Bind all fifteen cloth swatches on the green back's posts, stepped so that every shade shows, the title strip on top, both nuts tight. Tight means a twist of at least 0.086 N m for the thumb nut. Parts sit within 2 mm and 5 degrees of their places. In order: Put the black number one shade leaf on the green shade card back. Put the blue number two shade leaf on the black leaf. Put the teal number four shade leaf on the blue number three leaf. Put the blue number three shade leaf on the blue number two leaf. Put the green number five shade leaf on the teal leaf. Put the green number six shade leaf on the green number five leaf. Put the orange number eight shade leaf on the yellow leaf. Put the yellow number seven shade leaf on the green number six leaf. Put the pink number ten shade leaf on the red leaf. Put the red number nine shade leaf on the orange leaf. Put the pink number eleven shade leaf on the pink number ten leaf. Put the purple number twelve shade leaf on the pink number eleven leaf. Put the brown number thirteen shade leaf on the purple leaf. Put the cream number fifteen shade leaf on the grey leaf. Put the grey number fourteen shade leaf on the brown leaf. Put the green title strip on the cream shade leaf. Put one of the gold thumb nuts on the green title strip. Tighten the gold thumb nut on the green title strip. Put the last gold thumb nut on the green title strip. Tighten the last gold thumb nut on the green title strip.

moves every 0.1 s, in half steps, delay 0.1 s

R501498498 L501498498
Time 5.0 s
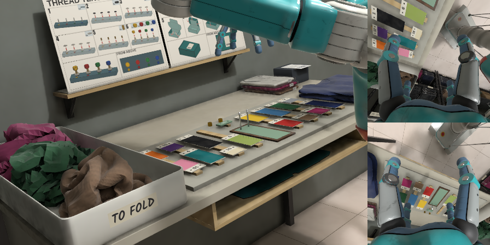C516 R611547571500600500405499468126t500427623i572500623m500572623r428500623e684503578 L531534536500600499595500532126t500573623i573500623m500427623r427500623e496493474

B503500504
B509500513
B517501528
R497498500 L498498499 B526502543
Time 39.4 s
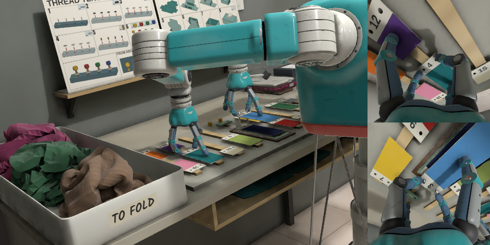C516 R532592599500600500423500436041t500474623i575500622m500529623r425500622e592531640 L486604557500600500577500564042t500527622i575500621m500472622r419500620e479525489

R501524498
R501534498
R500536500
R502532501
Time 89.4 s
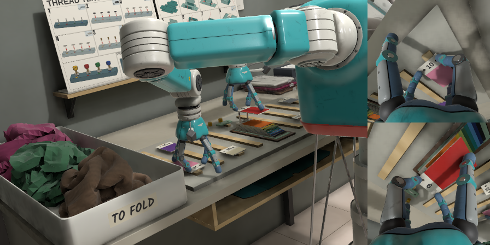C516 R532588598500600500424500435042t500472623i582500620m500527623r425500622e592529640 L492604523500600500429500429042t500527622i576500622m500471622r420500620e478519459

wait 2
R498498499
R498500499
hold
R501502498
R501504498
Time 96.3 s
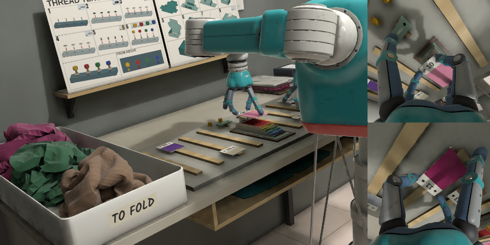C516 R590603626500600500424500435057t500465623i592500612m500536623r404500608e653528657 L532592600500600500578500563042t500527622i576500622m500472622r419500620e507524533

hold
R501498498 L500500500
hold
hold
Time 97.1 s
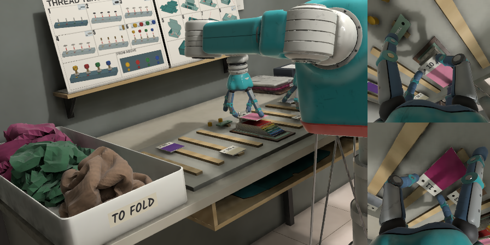C516 R590603626500600500424500435049t500469623i592500612m500532623r404500608e653528657 L532595599500600500578500563042t500527622i576500622m500472622r419500620e507526533

Rt500502500i504500496m500497500r500500501 L500514500
R500500500t500504500m500501500 L501508498
Rm500502501
Rt500504501
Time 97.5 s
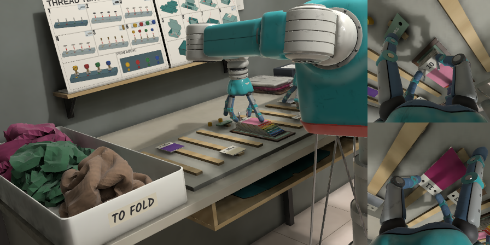C516 R590603626500600500424500435044t500472623i592500612m500530622r404500609e652528657 L532598599499600500578500563042t500527622i576500622m500472622r419500620e507528533

Rt500501500m500500501
Rt500505498i503500497m500491498r501500501
Rt500511496i501500500m500483495r504500503
Rt500514494i497500502m500479492r505500504
Ri496500503r505500504
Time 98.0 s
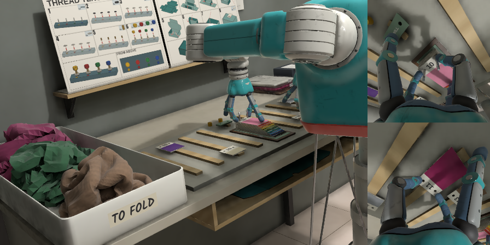C516 R590603626500600500424500435042t500473623i592500612m500528623r406500610e652528657 L532598599500600500578500563042t500527622i576500622m500472622r419500620e507528533

Ri495500504r505500504 Lr496500498
Ri494500504r505500504 Lt500493497i505500498m500512496
Rr506500504 Lt500501500i512500493m500501500r492500494
Rr506500504 Lt500507501i515500490m500494501r489500492
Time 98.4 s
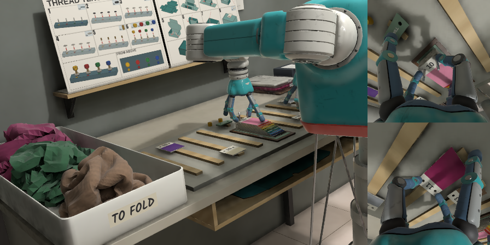C516 R590603626500600500424500435042t500473623i585500617m500528623r413500615e652528657 L532598599500600500578500563042t500527622i580500620m500472622r415500618e507528533

Ri496500502r506500504 Lt500508501i512500492m500492501
Ri495500503r506500503 Li510500492r492500494
Ri495500503r506500503 Li507500495m500496500
hold
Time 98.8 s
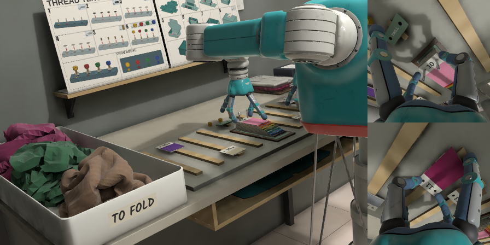C516 R590603626500600500424500435042t500473623i580500620m500528623r420500620e652528657 L532598599500600500578500563057t500535623i594500610m500465623r405500610e507528533

R501498498r505500502 Lr498500498
R501482498
R495464496 L500496500
R469452484 L501484498
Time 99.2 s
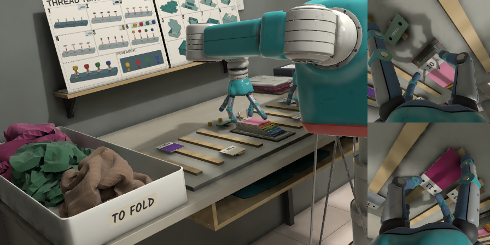C516 R590600626500600500424500436042t500474623i578500621m500529623r424500621e652527657 L532598599500600500578500563057t500535623i596500609m500465623r405500610e507528533

R439450470 L501472498
R420460462 L500458500
R415470458e397504495 L494450498
R412472456 L469454487
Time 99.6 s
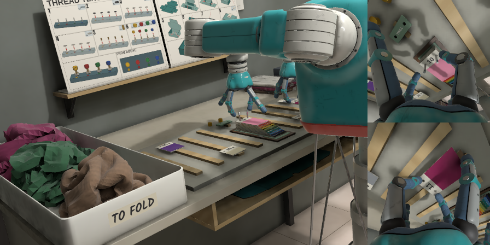C516 R576592619500600500424500435042t500474623i578500621m500529623r425500621e640527658 L532591600500600500578500563057t500535623i596500609m500465623r405500610e507525533

R409472456502498501500 L438464477
R408474455 L413482470
R409478456 L404502465
R411482457 L400512464
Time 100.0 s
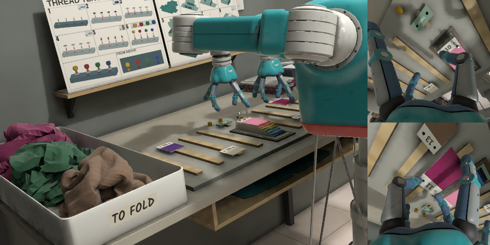C516 R557587610500600500424500435042t500474623i578500621m500529623r425500621e617528654 L517586595500600500578500563057t500535623i596500609m500465623r405500610e500521526

R409486456 L399514465
R415492458 L400514467500498500500
R425496461 L399514465
R452508476 L402514465
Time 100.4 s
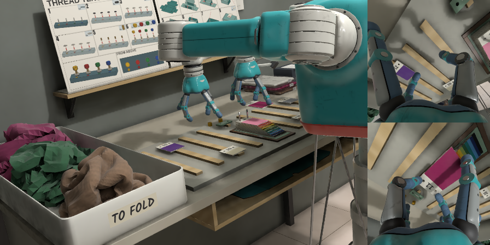C516 R535585600500600500424500435042t500474623i578500621m500529623r425500621e594529642 L492590586500600500577500564057t500535623i596500609m500465623r405500610e490524514

R478518489 L403516466
R495514496 L409516469
L416518472
L446522481
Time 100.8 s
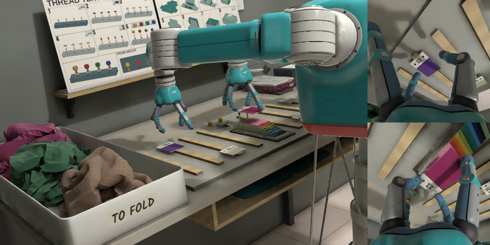C516 R532588598500600500424500435042t500474623i578500621m500529623r425500621e592530640 L472594579500600500577500564057t500535623i596500609m500465623r405500610e487527509

L475526490
L493518496
L498508499
hold
